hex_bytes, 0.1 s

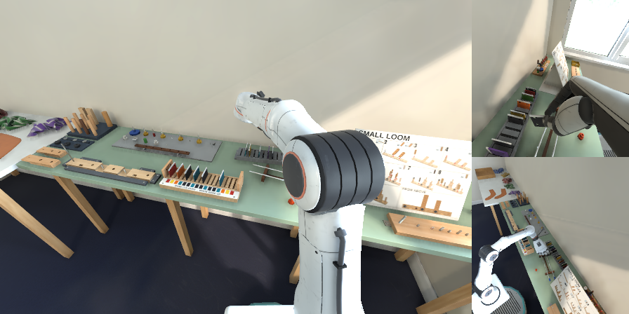R 221 472 658, 19 91 38, 95 -6 -31, 0, tips 22 57 176, 24 76 179, 9 64 89, -14 61 80, -31 59 73. Camera 643, 0 62 78, 100 0 0

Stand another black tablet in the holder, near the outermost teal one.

7756F87A87FC82A810FFF800800800800800800800800800800800800800800800
